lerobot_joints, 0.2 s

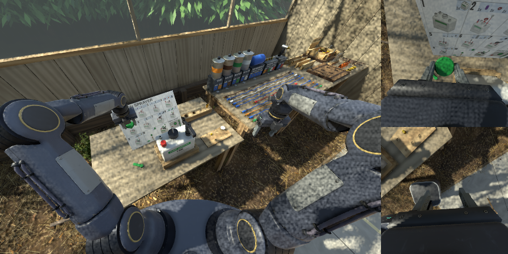R joints -5 15 -20 93 -15 68 -10, 444 -346 310, 0 0 -100, 0 -100 0, 72. L joints 14 29 6 86 -35 53 37, 556 361 239, 19 11 -98, 50 -87 0, 46. Torso joints 506. Base. Head 0 49. Camera 64 13 798, 65 -1 -76, 0 -100 1
{"right_j1.pos": -4.8, "right_j2.pos": 14.5, "right_j3.pos": -20.3, "right_j4.pos": 93.1, "right_j5.pos": -14.9, "right_j6.pos": 68.1, "right_j7.pos": -10.0, "right_grip.pos": 65, "left_j1.pos": 13.6, "left_j2.pos": 29.4, "left_j3.pos": 5.8, "left_j4.pos": 85.9, "left_j5.pos": -34.6, "left_j6.pos": 53.2, "left_j7.pos": 37.4, "left_grip.pos": 42, "t1.pos": 506.1, "forward.pos": 0.0, "left.pos": 0.0, "turn_left.pos": 0.0, "pan.pos": 0.0, "tilt.pos": 48.8}

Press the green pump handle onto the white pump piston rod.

{"right_j1.pos": -4.8, "right_j2.pos": 14.5, "right_j3.pos": -20.3, "right_j4.pos": 93.1, "right_j5.pos": -14.9, "right_j6.pos": 68.1, "right_j7.pos": -10.0, "right_grip.pos": 65, "left_j1.pos": 6.0, "left_j2.pos": 28.9, "left_j3.pos": 5.7, "left_j4.pos": 87.9, "left_j5.pos": -35.6, "left_j6.pos": 55.5, "left_j7.pos": 45.2, "left_grip.pos": 33, "t1.pos": 506.2, "forward.pos": 0.0, "left.pos": 0.0, "turn_left.pos": 0.0, "pan.pos": 0.0, "tilt.pos": 48.8}
